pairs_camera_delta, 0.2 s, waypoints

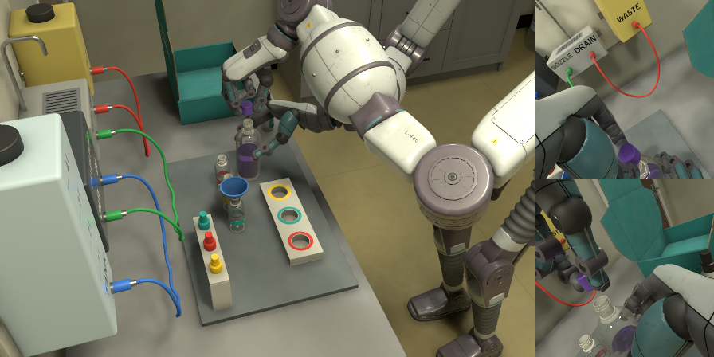R -37 -76 1275, -73 68 1, -53 -57 63, 46, tips 22 26 153, 30 92 155, 6 92 155. L -44 -152 1205, 2 74 68, 96 -19 18, 9, tips 24 -38 153, 23 -78 154, 9 -56 78. Base. Camera 901, -2 -74 -67

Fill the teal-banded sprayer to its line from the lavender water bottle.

R: position x=+10 y=-8 z=-14 rotation rx=-0.2 ry=+0.1 rz=-0.1 grip=-15 thumb thumb_x=+1 thumb_y=+33 thumb_z=-9 index index_x=+0 index_y=-25 index_z=-6 middle middle_x=+1 middle_y=-12 middle_z=-3 | L: position x=+0 y=+20 z=-36 rotation rx=+0.2 ry=+0.1 rz=+0.2 grip=-9 thumb thumb_x=+0 thumb_y=-12 thumb_z=-3 index index_x=+2 index_y=+13 index_z=-4 middle middle_x=+0 middle_y=+0 middle_z=+0 | base forward=+0 left=+0 turn_left=+0.0
